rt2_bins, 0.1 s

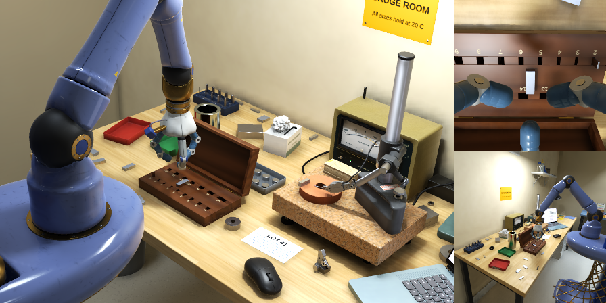R 469 147 102, 0 1 -100, 49 87 0, 33, tips 0 -25 132, 21 12 133, -21 12 132. Base. Camera -498 -943 942, 63 60 -48, 70 -71 3

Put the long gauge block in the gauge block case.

0 130 128 122 128 128 128 208 128 129 128 127 127 128 130 127 128 128 128 128
